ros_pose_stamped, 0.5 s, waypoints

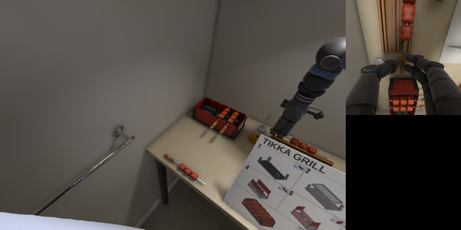R 760 -141 121, -3 4 -100, -98 19 4, 6, tips 0 -16 176, 15 13 178, -15 12 178. Base. Camera 129 36 662, 63 37 -69, 50 -87 -1
pose: {position: {x: 0.7601, y: -0.1408, z: 0.1213}, orientation: {x: -0.635, y: 0.772, z: 0.026, w: 0.001}}
gripper: {position: 0.0060}
thumb: {thumb_x: 0.0000, thumb_y: -0.0158, thumb_z: 0.1759}
index: {index_x: 0.0152, index_y: 0.0133, index_z: 0.1780}
middle: {middle_x: -0.0152, middle_y: 0.0122, middle_z: 0.1779}
base: {forward: 0.0000, left: 0.0000, turn_left: 0.000}

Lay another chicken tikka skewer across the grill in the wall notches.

pose: {position: {x: 0.7357, y: 0.0013, z: 0.1417}, orientation: {x: -0.856, y: 0.517, z: 0.029, w: -0.009}}
gripper: {position: 0.0000}
thumb: {thumb_x: 0.0000, thumb_y: 0.0035, thumb_z: 0.1668}
index: {index_x: 0.0152, index_y: -0.0018, index_z: 0.1715}
middle: {middle_x: -0.0152, middle_y: -0.0044, middle_z: 0.1710}
base: {forward: 0.0000, left: 0.0001, turn_left: 0.000}
